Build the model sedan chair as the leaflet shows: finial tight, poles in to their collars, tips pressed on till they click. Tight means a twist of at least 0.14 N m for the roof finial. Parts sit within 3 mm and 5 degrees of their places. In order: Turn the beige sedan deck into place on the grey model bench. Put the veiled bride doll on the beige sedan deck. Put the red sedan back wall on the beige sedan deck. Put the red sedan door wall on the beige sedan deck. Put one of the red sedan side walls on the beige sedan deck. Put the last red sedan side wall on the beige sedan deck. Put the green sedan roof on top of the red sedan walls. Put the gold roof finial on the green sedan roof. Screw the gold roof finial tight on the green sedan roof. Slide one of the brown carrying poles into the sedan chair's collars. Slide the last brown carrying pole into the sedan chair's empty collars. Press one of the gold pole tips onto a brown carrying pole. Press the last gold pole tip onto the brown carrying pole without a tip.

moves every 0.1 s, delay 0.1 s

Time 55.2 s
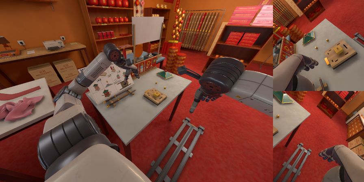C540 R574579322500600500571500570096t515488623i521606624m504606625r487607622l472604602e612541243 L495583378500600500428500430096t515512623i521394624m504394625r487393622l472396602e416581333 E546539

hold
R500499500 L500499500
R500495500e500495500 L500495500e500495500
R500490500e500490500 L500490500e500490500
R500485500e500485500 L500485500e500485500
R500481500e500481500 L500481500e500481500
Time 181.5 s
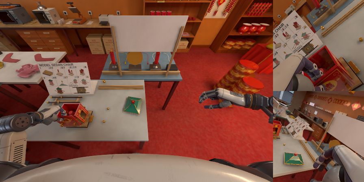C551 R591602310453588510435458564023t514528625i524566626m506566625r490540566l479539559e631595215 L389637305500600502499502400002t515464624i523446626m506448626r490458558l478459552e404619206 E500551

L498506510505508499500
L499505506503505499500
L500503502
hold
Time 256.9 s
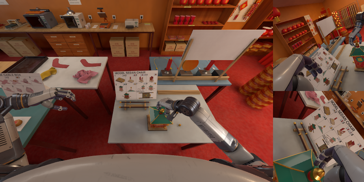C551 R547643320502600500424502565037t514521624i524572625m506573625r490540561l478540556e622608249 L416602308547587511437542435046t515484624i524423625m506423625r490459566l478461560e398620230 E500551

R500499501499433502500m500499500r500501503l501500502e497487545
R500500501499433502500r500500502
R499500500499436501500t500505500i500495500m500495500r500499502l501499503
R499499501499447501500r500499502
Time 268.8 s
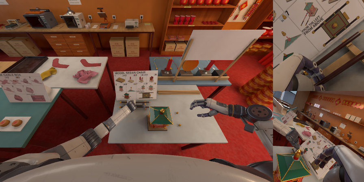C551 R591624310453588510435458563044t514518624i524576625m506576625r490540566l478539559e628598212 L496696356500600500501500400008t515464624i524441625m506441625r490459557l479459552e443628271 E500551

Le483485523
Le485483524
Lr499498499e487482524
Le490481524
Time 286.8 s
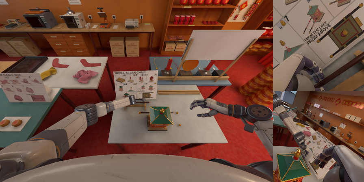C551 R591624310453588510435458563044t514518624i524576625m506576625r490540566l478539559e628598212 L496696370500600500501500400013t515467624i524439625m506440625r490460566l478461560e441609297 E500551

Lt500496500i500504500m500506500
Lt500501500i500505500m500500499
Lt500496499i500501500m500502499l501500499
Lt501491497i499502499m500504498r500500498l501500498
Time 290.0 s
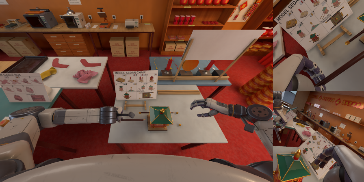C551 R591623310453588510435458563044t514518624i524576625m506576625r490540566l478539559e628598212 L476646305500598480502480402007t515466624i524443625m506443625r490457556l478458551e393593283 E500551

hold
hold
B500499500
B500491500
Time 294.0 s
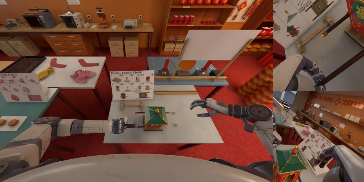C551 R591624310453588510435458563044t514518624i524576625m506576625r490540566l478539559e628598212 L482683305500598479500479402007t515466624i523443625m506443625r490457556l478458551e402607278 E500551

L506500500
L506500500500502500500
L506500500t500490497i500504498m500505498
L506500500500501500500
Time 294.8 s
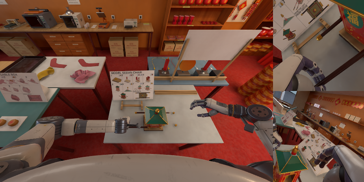C551 R592624310453588510435458563044t514518624i524576625m506576625r490540566l478539559e628598212 L486683305500598479497479402007t514465624i524443625m507443626r490457556l478458551e405609280 E500551

hold
hold
hold
hold
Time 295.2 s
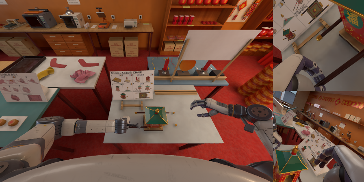C551 R591624310453588510435458563044t514518624i524576625m506576625r490540566l478539559e628598212 L486683305501598479497479402008t514465624i524443625m507443626r490457556l478458551e405609279 E500551

hold
L496499500
L492499500
L492500500
L495500500
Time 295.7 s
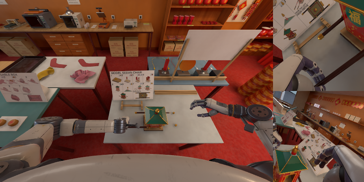C551 R591624310453588510435458563044t514518624i524576625m506576625r490540566l478539559e628598212 L484683305501598479497479402008t514465624i524443625m507443626r490457556l478458551e403608279 E500551

L497500500t502490497i499504499
hold
hold
hold
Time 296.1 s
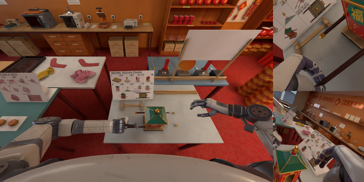C551 R591624310453588510435458563044t514518624i524576625m506576625r490540566l478539559e628598212 L483683305501598479497479402008t515465624i524442625m507443626r490457556l478458551e402608278 E500551

L502500500500500501500
L504500500500500502500
L506500500500500503500
L506500499500500503500
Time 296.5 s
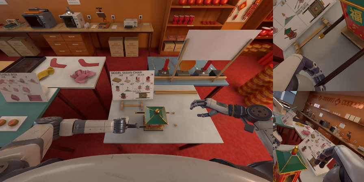C551 R592624310453588510435458563044t514518624i524576625m506576625r490540566l478539559e628598212 L484683305499598479498479402008t515465624i524442625m507443626r490457556l478458551e403608279 E500551

L507500499
L506500500
L506500500
L506500500
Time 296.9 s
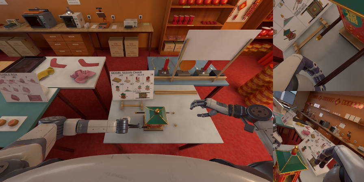C551 R591624310453588510435458563044t514518624i524576625m506576625r490540566l478539559e628598212 L486683305497598479498479402008t515465624i524442625m507443626r490457556l478458551e406610280 E500551

L499500500
Lt504490497m499506497
hold
hold
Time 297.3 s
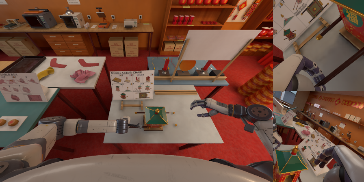C551 R591624310453588510435458563044t514518624i524576625m506576625r490540566l478539559e628598212 L486683305497598479498479402008t515465624i524442625m507443625r490457556l478458551e406610280 E500551

hold
hold
L497499500
L495499500
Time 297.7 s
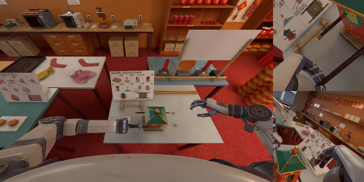C551 R592624310453588510435458563044t514518624i524576625m506576625r490540566l478539559e628598212 L486683305497598479498479402008t516466624i524442625m506444625r490457556l478458551e406610280 E500551

L494500500
L495500500
hold
L499500500
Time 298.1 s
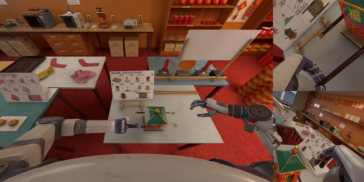C551 R591624310453588510435458563044t514518624i524576625m506576625r490540566l478539559e628598212 L484682305497598479498479402008t516466624i524442625m506444625r490457556l478458551e405609279 E500551

hold
hold
L500500500500502498500
L499500500500504497500
L499500500500504497500
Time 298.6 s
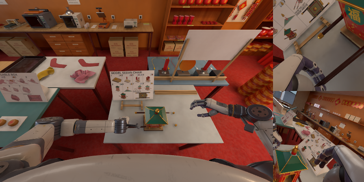C551 R591624310453588510435458563044t514518624i524576625m506576625r490540566l478539559e628598212 L484683305498598479496479402008t516466624i524442625m506444625r490457556l478458551e404609279 E500551

hold
L500500500500501498500t501490497
hold
hold
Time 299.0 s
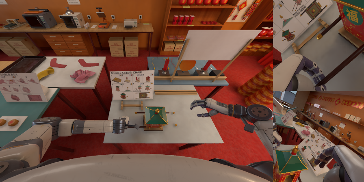C551 R591624310453588510435458563044t514518624i524576625m506576625r490540566l478539559e628598212 L484683305500598479493479402008t516466624i524442625m506444625r490457556l478458551e402608278 E500551

hold
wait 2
L502500499500501500500
L504500499500502500500
L506500500500502500500
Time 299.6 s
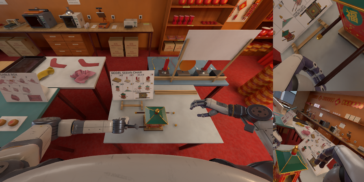C551 R591624310453588510435458563044t514518624i524576625m506576625r490540566l478539559e628598212 L484683305500598479492479402008t516466624i524442625m506444625r490457556l478458551e402608278 E500551

L505499501500502500500
L505499500
L506500500
L507500500
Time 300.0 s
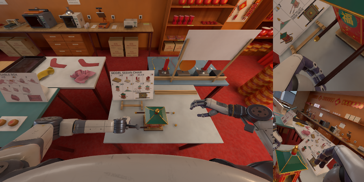C551 R591624310453588510435458563044t514518624i524576625m506576625r490540566l478539559e628598212 L486682305500598479490479403008t516466624i524442625m506444625r490457556l478458551e403608279 E500551

L506500500
L506500500
L506500500
L506500500t500490497m500504498
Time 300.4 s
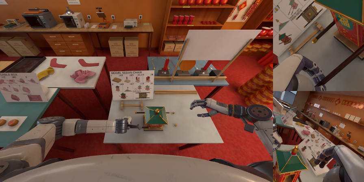C551 R591624310453588510435458563044t514518624i524576625m506576625r490540566l478539559e628598212 L489683305500598479490479403008t516466624i524442625m506444625r490457556l478458551e405609279 E500551

L506500500
L500500500
hold
hold
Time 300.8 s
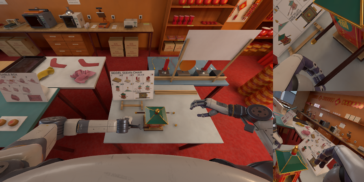C551 R592624310453588510435458563044t514518624i524576625m506576625r490540566l478539559e628598212 L490683305500598479490479403008t515465624i524442625m507444625r490457556l478458551e407610280 E500551

hold
hold
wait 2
L499500500
L497500500
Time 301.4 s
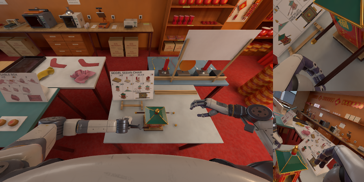C551 R591624310453588510435458563044t514518624i524576625m506576625r490540566l478539559e628598212 L490683305500598479490479403008t515465624i524442625m507443625r490457556l478458551e406610280 E500551

L497499500500499500500
L497499499500498499500
L500499499
L502500500
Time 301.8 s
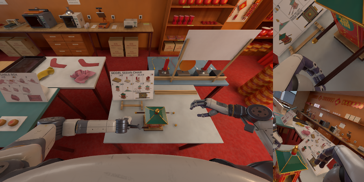C551 R591624310453588510435458563044t514518624i524576625m506576625r490540566l478539559e628598212 L489682305500598479491480403008t515465624i524442625m507443625r490457556l478458551e405610279 E500551

L504500501t502490497m499505498
L505500500
L505500500
L505500500
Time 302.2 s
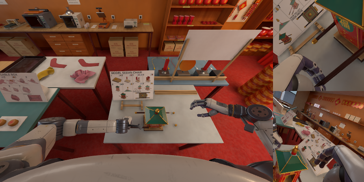C551 R591624310453588510435458563044t514518624i524576625m506576625r490540566l478539559e628598212 L490682305501598479491479403008t514465624i524442625m506444625r490457556l478458551e406610279 E500551

L499499500
hold
hold
L501500500
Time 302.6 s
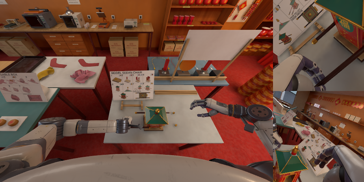C551 R592624310453588510435458563044t514518624i524576625m506576625r490540566l478539559e628598212 L490682305501598479491480403008t515465624i524442625m506444625r490457556l478458551e406610279 E500551

hold
hold
L499500500
hold
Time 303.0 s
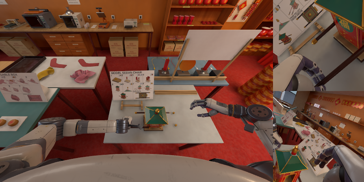C551 R591624310453588510435458563044t514518624i524576625m506576625r490540566l478539559e628598212 L490682305501598479491480403008t515465624i524442625m506444625r490457556l478458551e406610279 E500551

L499501499
L500501499
L502501500
L504500500
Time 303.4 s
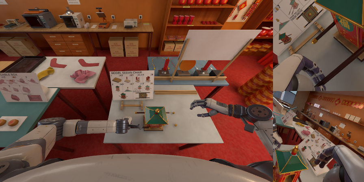C551 R591624310453588510435458563044t514518624i524576625m506576625r490540566l478539559e628598212 L489683305501598479491480403008t515465624i524442625m506444625r490457556l478458551e406610279 E500551

L505500500
L500500500
hold
Lt503490497
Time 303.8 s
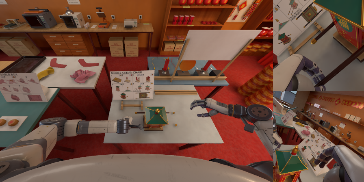C551 R592624310453588510435458563044t514518624i524576625m506576625r490540566l478539559e628598212 L490683305501598479491480403008t515465624i524442625m506444625r490457556l478458551e407611279 E500551

hold
hold
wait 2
L500499500
L499499500500500501500
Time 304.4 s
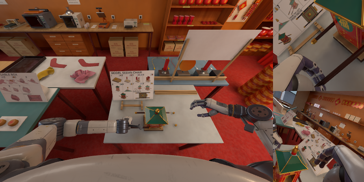C551 R591624310453588510435458563044t514518624i524576625m506576625r490540566l478539559e628598212 L490683305501598479491480403008t515465624i524442625m506444625r490457556l478458551e406611279 E500551

L500499500
L501500500500500502500
L503500500
L504500500
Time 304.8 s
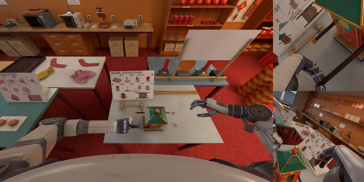C551 R591624310453588510435458563044t514518624i524576625m506576625r490540566l478539559e628598212 L490683305499598479491479403008t515466624i524442625m506444625r490457556l478458551e407611279 E500551

L505500501
L505500500
L504500500
hold
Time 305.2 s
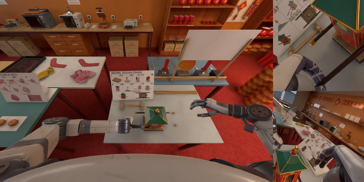C551 R591624310453588510435458563044t514518624i524576625m506576625r490540566l478539559e628598212 L492683305499598479491479403008t515466624i524442625m506444625r490457556l478458551e409611280 E500551

hold
hold
L507500500
L514500500
L521499500
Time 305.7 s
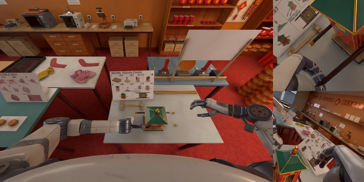C551 R592624310453588510435458563044t514518624i524576625m506576625r490540566l478539559e628598212 L494683305499598479491479403008t515466624i524442625m506444625r490457556l478458551e410612280 E500551

L524499500
L525500500e522506507
L522500500e521505507
L517500501e516503505
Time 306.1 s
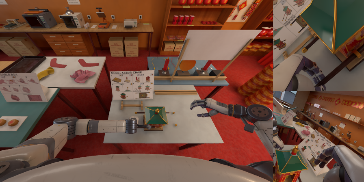C551 R591624310453588510435458563044t514518624i524576625m506576625r490540566l478539559e628598212 L502683305499598479491479403008t515466624i524442625m506444625r490457556l478458551e417615282 E500551

L512500501
L506500500
hold
hold
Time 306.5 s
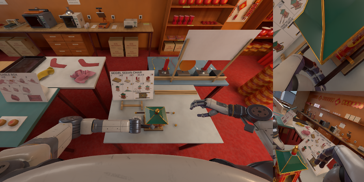C551 R591624310453588510435458563044t514518624i524576625m506576625r490540566l478539559e628598212 L507683305499598479492479403008t515466624i524442625m506444625r490457556l478458551e422616283 E500551

hold
L502500500
L504500500
L506500500
L506500500
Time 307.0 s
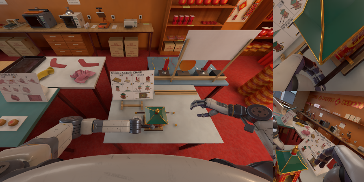C551 R591624310453588510435458563044t514518624i524576625m506576625r490540566l478539559e628598212 L507683305499598479492479403008t515466624i524442625m506444625r490457556l478458551e423616283 E500551

L507500500
L506500500
L506500501
L506500500
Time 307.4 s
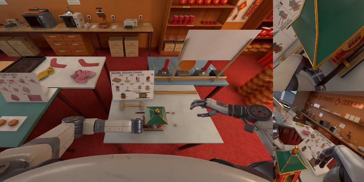C551 R591624310453588510435458563044t514518624i524576625m506576625r490540566l478539559e628598212 L510683305499598479492479403008t515466624i524442625m506444625r490457556l478458551e425617283 E500551

L506500500
L506500500
L505500500
L505500500
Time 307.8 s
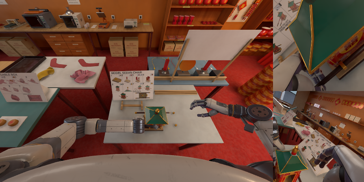C551 R591624310453588510435458563044t514518624i524576625m506576625r490540566l478539559e628598212 L512683305499598479492479403008t515466624i524442625m506444625r490457556l478458551e428617284 E500551

hold
hold
hold
Lt501493498i499504499m500503499
L501500500t500497500i500501500m500501500
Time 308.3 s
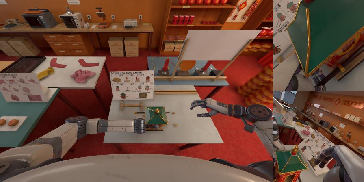C551 R591624310453588510435458563044t514518624i524576625m506576625r490540566l478539559e628598212 L513683305499598479492479403008t515466624i524442625m506444625r490457556l478458551e429618284 E500551

L502500500t500501500i500499500m500499500
L502499500t500503500i500497500m500497500
L498493501t500505500i500495500m500495500
L492486503500499499500t500501500i500499500m500497500r500501502l500501501
